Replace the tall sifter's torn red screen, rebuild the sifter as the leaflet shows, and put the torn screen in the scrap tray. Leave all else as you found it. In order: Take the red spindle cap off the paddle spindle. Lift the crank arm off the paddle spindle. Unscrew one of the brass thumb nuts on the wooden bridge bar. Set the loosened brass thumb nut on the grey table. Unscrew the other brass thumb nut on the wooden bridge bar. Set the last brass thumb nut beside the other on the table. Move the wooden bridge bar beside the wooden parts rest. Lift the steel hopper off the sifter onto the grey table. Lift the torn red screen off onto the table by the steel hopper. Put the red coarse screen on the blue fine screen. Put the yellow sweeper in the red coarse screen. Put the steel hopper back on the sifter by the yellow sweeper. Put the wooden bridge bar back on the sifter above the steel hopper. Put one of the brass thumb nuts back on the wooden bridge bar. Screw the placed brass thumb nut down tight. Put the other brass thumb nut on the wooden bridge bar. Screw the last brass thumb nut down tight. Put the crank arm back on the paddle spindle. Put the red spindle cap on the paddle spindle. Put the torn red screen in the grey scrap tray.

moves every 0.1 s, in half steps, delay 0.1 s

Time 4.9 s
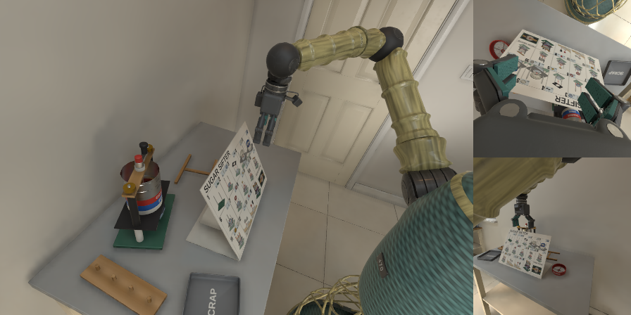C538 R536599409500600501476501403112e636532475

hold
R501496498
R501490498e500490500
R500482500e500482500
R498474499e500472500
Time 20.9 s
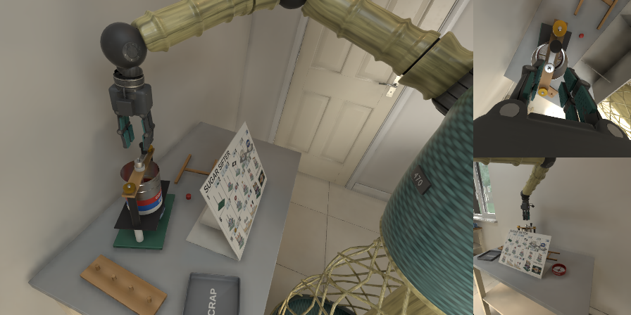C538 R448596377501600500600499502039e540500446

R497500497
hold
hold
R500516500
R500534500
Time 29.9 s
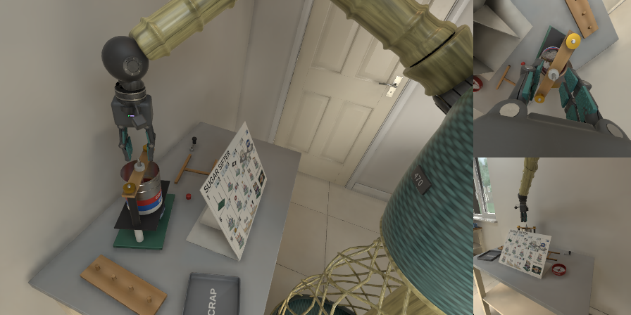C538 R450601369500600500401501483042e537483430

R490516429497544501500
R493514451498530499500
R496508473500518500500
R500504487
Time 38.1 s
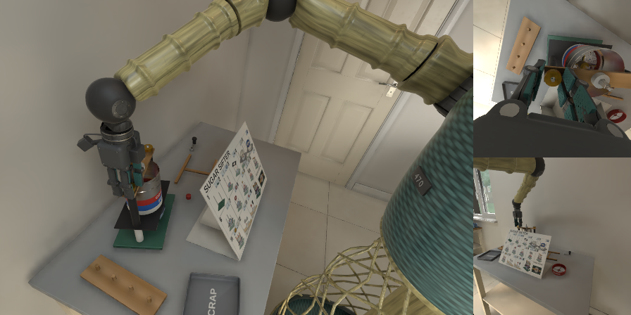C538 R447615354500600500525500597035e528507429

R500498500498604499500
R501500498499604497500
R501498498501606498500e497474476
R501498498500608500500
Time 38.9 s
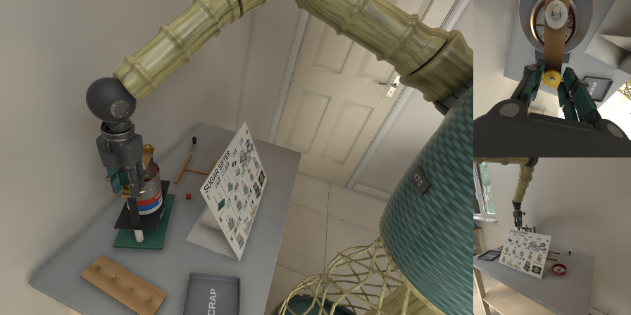C538 R447616354500600500596500471035e527494419

R501498498499610497500
R500498500499612497500
R500500500500612500500e501464454
R501498498500614500500
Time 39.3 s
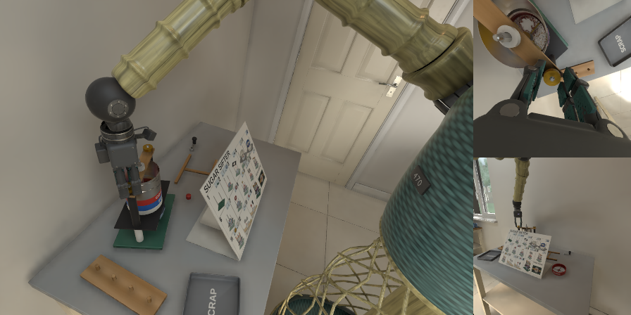C538 R447615354500600500543500410035e527487410

R500500500501616498500
R500498500501616498500e503466440
R501500498500618500500
R501500498500620500500e504470436
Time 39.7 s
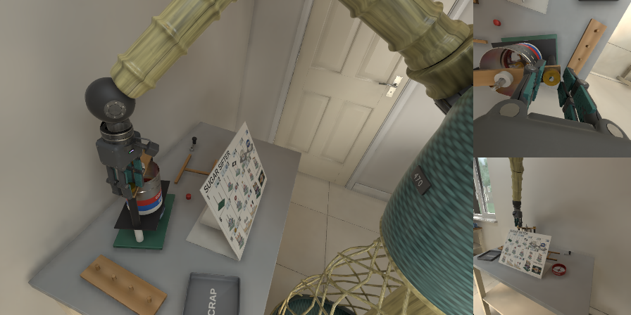C538 R447615354500600500459500409035e528479399

R500498500500620500500
R500498500500618500487
R500498500500582500500
R500500500500534500500
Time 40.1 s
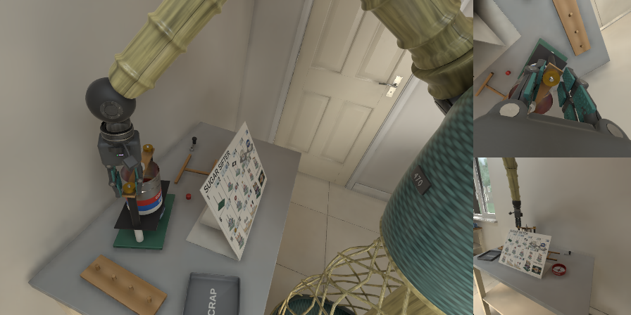C538 R447615354500600500404500473028e529473383

hold
hold
R499500497500464500495e498508531
R499500497500414500500
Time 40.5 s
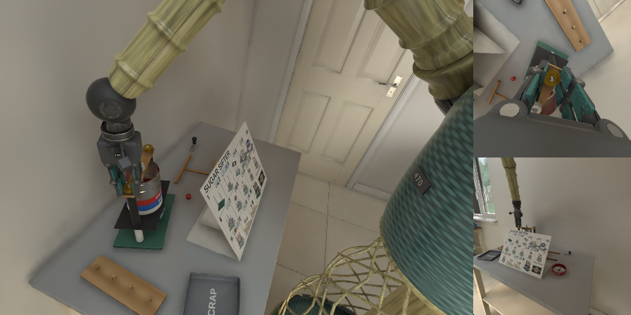C538 R447615354500600500403500477025e529472380

R498500499500386500500
R498500499498378499500e495530578
R499500497498376499500
R499500497499378502500e496538575
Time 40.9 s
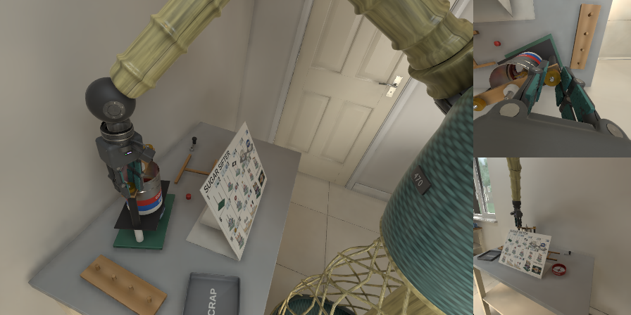C538 R447615354500600500450501414025e528477393

R499500497499378502500
R499500497498380499500
R499500497498382499500e498542563
R499500497497384501500
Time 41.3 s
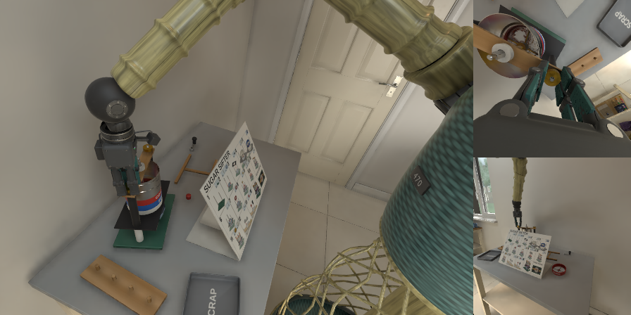C538 R447615354501600501535500406025e527484406

R498500499497384501500e499542552
R499500497499384502500e499548552
R498500499499388502500e501554555
R498500499498388499500
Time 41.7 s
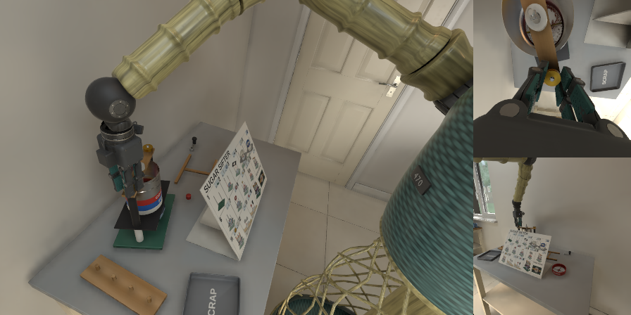C538 R447615354500600501593500463025e527492417

R498500499498388499500e501542536
R498500499499392502500
R498500499499392502500e501534528
R498500499499392502500
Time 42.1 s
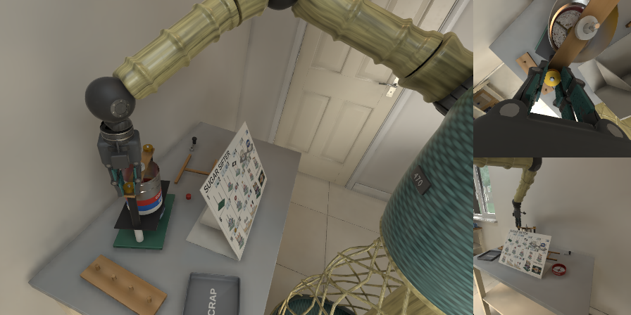C538 R447615354500600500591500542025e527500424

R498500499499394502500e503532524
R498500499499394502500
R498500499499394502500e502528520
R498500499500394500500
